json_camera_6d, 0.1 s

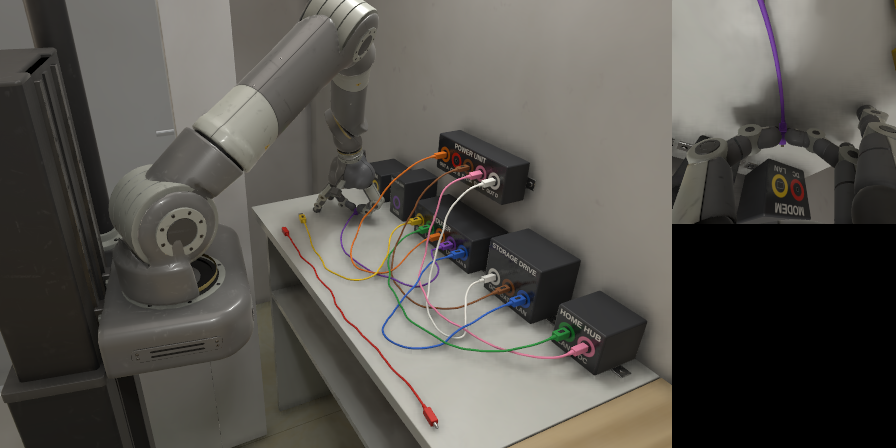R 53 -37 1408, 10 71 69, -88 -26 40, 3, tips 0 -16 157, 30 102 173, 0 11 159, -30 95 176. Camera 648, 0 -88 -47
{"arm": {"position": [0.053, -0.037, 1.408], "rotation": [-0.471, 0.650, -0.596, -0.876, -0.265, 0.403], "gripper": 0.003, "thumb": [0.000, -0.016, 0.157], "index": [0.030, 0.102, 0.173], "middle": [0.000, 0.011, 0.159], "ring": [-0.030, 0.095, 0.176]}}

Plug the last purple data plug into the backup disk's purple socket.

{"arm": {"position": [0.052, -0.032, 1.409], "rotation": [-0.470, 0.647, -0.600, -0.876, -0.256, 0.409], "gripper": 0.000, "thumb": [0.000, -0.009, 0.153], "index": [0.030, 0.101, 0.174], "middle": [0.000, 0.000, 0.153], "ring": [-0.030, 0.095, 0.176]}}
